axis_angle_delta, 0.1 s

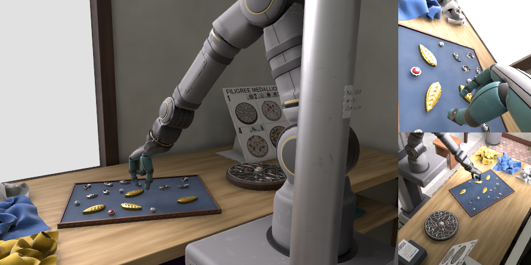R 476 121 69, 1 1 -100, 95 30 1, 14, tips 13 20 105, 13 58 106, 5 36 62. Base. Camera -282 471 373, 80 -56 -21, -57 -82 0

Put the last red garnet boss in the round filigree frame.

position: -0.4 6.7 -0.7; rotation: -0.10 -0.32 0.94 1.6; gripper: 1.5; thumb: 0.0 0.0 0.0; index: 0.0 0.0 0.0; middle: 0.0 0.0 0.0
base: 0.0 0.0 0.0
